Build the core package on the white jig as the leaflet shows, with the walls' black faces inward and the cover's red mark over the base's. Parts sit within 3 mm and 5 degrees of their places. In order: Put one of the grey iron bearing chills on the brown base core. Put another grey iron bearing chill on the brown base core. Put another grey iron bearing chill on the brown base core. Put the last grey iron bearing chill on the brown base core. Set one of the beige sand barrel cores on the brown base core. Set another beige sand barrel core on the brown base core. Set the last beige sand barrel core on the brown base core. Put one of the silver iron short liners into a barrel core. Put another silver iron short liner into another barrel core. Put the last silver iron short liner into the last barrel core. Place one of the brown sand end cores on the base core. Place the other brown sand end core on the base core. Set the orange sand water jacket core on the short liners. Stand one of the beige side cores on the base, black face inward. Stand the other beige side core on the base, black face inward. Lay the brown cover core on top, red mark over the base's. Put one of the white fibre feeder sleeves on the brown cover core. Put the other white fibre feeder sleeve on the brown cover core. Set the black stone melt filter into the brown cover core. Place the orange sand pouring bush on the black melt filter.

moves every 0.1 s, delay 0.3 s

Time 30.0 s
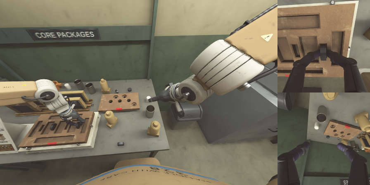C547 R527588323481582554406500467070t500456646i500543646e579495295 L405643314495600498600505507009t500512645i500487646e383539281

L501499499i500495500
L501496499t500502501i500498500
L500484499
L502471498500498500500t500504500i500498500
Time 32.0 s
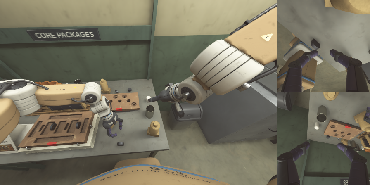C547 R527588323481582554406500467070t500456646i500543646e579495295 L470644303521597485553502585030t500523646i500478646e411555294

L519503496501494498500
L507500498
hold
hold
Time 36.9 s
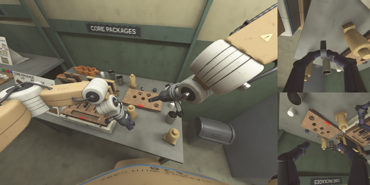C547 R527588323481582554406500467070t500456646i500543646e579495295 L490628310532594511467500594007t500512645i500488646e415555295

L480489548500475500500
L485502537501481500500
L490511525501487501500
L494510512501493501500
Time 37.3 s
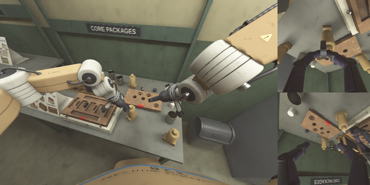C547 R527589323481582554406500467070t500456646i500543646e579495295 L481618332526594522433501575007t500512645i500488646e414545297

hold
hold
hold
hold
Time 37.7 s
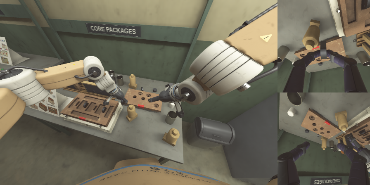C547 R527589323481582554406500467070t500456646i500543646e578495295 L476620343520594527420501560007t500512645i500488646e418546297

hold
L499499498
hold
hold
hold
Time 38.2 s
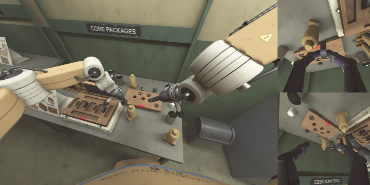C547 R527589323481582554406500467070t500456646i500543646e579495295 L476621344520594528419500559007t500512645i500488646e417546297

B502502503
B507507509
B514515517
B521524525
B527531532
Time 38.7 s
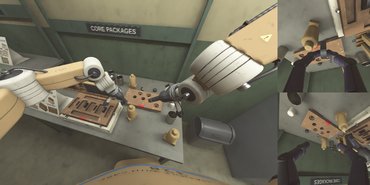C547 R527589323481582554406500467070t500456646i500543646e578495295 L476621344520594528419500559007t500512645i500488646e417546297

B533537539
B537541544
B539543547
B539545548
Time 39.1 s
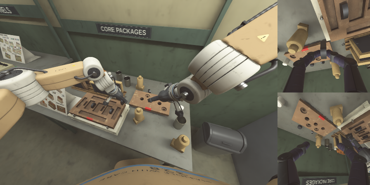C547 R526589323481582554406500467070t500456646i500543646e577495295 L475621344520594528419500559007t500512645i500488646e416546298

B538544547
B537542545
B534537540
B529532534
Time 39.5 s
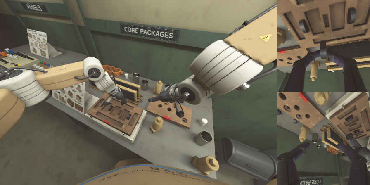C547 R527589323481582554406500467070t500456646i500543646e578495294 L476621343520594527419500559007t500512645i500488646e417546297

B522525527
B515517518
B507507508
hold
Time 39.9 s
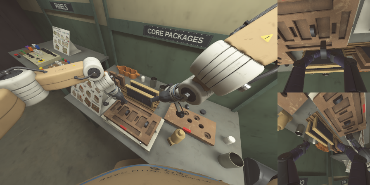C547 R527589322482582554406500467070t500456646i500543646e579495294 L476621343520594527419500559007t500512645i500488646e418546296

hold
hold
hold
hold
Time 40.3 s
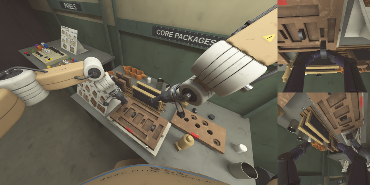C547 R528588322481582554406500467070t500456646i500543646e579495294 L477621343520594528419500559007t500512645i500488646e418546297

hold
hold
hold
hold
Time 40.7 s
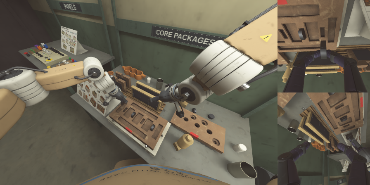C547 R527589323481582554406500467070t500456646i500543646e579495295 L476621344520594528419500559007t500512645i500488646e417546297

hold
L500511498
L500523497
L500530497
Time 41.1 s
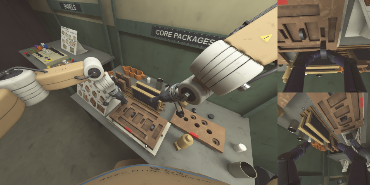C547 R527589323481582554406500467070t500456646i500543646e578495295 L476621344520594528419500559007t500512645i500488646e417546297

L499530497500499500500
L499527497
L499523497
L500515498500500499500
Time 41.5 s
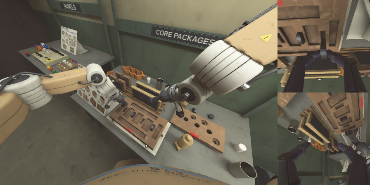C547 R527589323481582554406500467070t500456646i500543646e579495295 L476629343520594527419500559007t500512645i500488646e418551297

L500511499
L500509499500500500500
L500508498
L500505498
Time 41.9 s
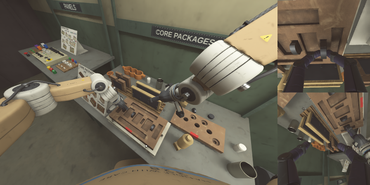C547 R527589323481582554406500467070t500456646i500543646e579495295 L476639343520594527419500558007t500512645i500488646e419557295

hold
hold
R510506502499501500500t500506500i500494500 Lt500480489i500531482
R522515506498503499500t500512500i500488500 L500500499t500493497i500512495
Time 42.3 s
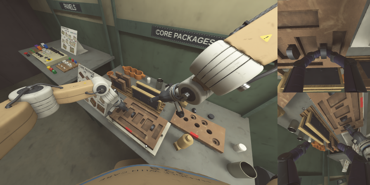C547 R527589323481582554406500467070t500456646i500543646e578495295 L476644343520594527419501558007t500512645i500488646e420559295

R534522509498505499500t500512500i500488500 Lt500501500i500499500
R541527511497505499500t500512500i500488500 Lt500503500i500497500
R545530513496506499500t500504500i500496500 Lt500505500i500495500
R546531514497506499500t500509498i500488497e551540498 Lt500507500i500493500
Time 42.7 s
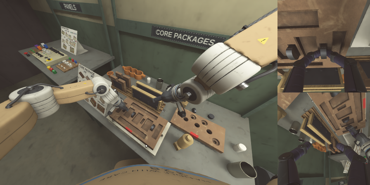C547 R531592324483583553405500469060t500462646i500538647e583498296 L476644343520594527419501558008t500512645i500488646e420560295

R546531513497506499500t500505500i500496500e551544492 Lt500508501i500492501
R547532512496506499500i500496500e548546486 L499497498t500508502i500494501
R548532513496507499500t500507498i500490498e541539482 L498485498t500507502i500498500
R546531514497506499500t500517494i500475491e534532479 L496471499499500500500t500503501i500501500
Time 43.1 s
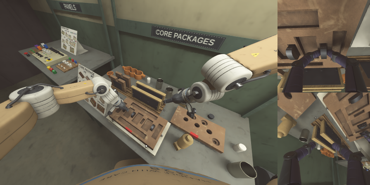C547 R549605330488586550403500476038t500472646i500527646e601512297 L476644343520594527419501558016t500516645i500484646e420560295

R546531514497506499500t500499500i500501501e529531478 L489458498497500502500t500498500
R547532513497506500500e523526482 L480452496494500504500t500497500
R547531514497507500500 L469451494493500505500t500497500e489461503
R546532514497506499500 L460453492492500505500e485455501
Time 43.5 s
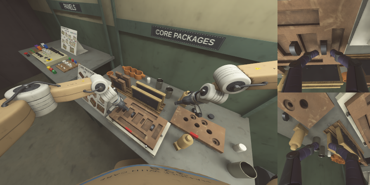C547 R569619336493589545401500485015t500483644i500514643e619528290 L475638343520594527419501558029t500524646i500479646e418557295

R545531514497506500500e505520494 L454456491492500506500e483447497
R546530514497506500500e502521497 L452458491492500506500e486445493
R545530513497506500500 L451460491491500506500e490445489
R541528513497506500500 L451460491491500506500e494453488
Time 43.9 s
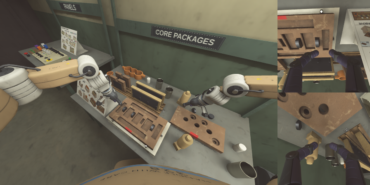C547 R587631341497591541400500494028t500477645i500522646e626538283 L466622341515597521419500558025t500521646i500480646e412542296

R534524512498504500500 L452461491492500505500e497458487
R525517509499503500500 L456464491492500505500e501464487
R513508505 L462468492494500504500e503471489
L471475494496500503500e504481493
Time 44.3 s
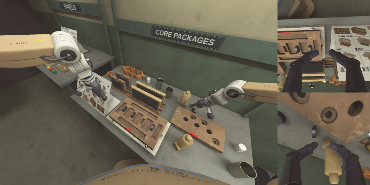C547 R609647347501594535400500503030t500477646i500523647e626545283 L444603338506599509419500558024t500521646i500480646e405520292

L482485496
hold
L498499498
hold
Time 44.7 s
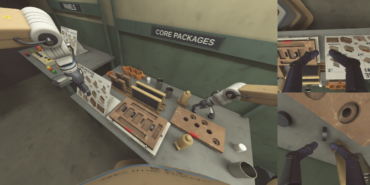C547 R617652350502594534400500506030t500477646i500523647e624548285 L429591335501600501419500558024t500521646i500480646e404507286

hold
hold
hold
R498497499 L498500498
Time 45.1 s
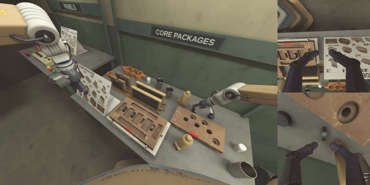C547 R617652350502594534400500506030t500477646i500523647e624548285 L427589335500600500419500558024t500521646i500480646e404506286

hold
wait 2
R500508500
R500518501
R500521501
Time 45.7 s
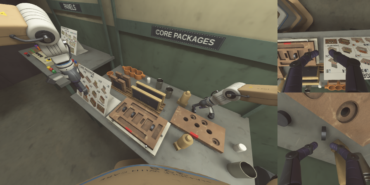C547 R616652350502594534400500506030t500477646i500523647e624548285 L427590335500600500419500558024t500521646i500480646e404507286

R499518502t500504500i500495500
R499513501
R499509500i500495500
R500504500t500504501i500495500
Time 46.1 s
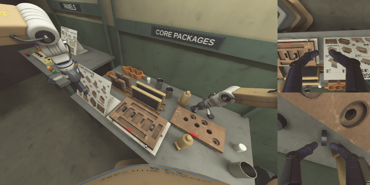C547 R617659351502594534400500506029t500477646i500523647e621553286 L427590335500600500419500558024t500521646i500480646e404507286

R499501500t500504501i500495500
Rt500504500i500495500
Rt500506500i500495500 L499499498
Rt500506500i500495500
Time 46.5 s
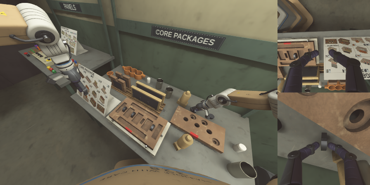C547 R617663352502594534400500506018t500482646i500517647e619556288 L427590335500600500419500558024t500521646i500480646e404507286

R500498498t500501499i500498499
Rt500510495i500482492
R499498498t500521488i500468481
R499491499500499500500t500528483i500460472
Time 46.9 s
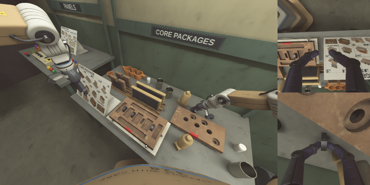C547 R617663351502594534400500506011t500486647i500514647e619557288 L427590335500600500419500558024t500521646i500480646e404507286

R499482499500496500500i500461474
R496472498500489500500i500461474
R492464496500481500500t500527485
R482459494500474500500
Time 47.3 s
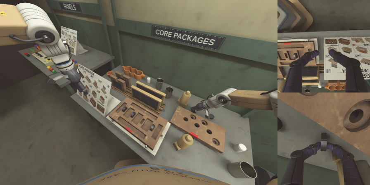C547 R617662351501594534400500505007t500488645i500511646e619556287 L427590335500600500419500558024t500521646i500480646e404507286

R471459491500470500500
R462466488500469500500
R455473487500468500500
R450482486499468500500
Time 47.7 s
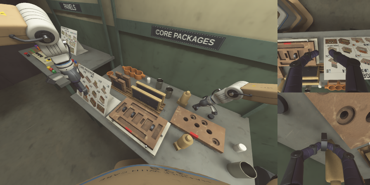C547 R611648350492594533403500476007t500488645i500512646e625547284 L427590335500600500419500558024t500521646i500480646e404507286

R449488485499468500500
R448491484499468500500
R448491485500468501500
R448492485500468501500
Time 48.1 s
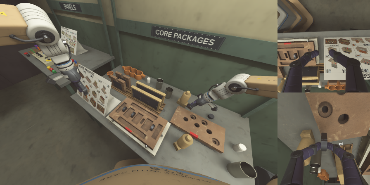C547 R593638345479594526424501436007t500488645i500512646e626540284 L427590335500600500419500558024t500521646i500480646e404507286

R449492485500469500500
R449492485500469500500
R449492485500469500500e469499522
R449492485499469500500e464501522
